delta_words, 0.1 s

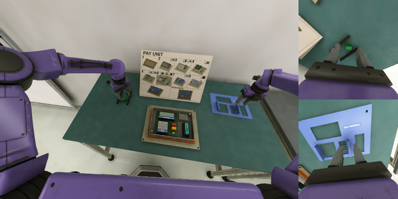R 574 571 394, 0 100 0, 98 0 -20, 33. L -159 548 437, 1 100 0, -85 0 -52, 52. Base. Camera 634, 0 81 59, 100 0 0

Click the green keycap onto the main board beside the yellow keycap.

R right 0 tipaway 0 L left 19 down 23 away 13 tipaway 1 ccw 2 B500500500
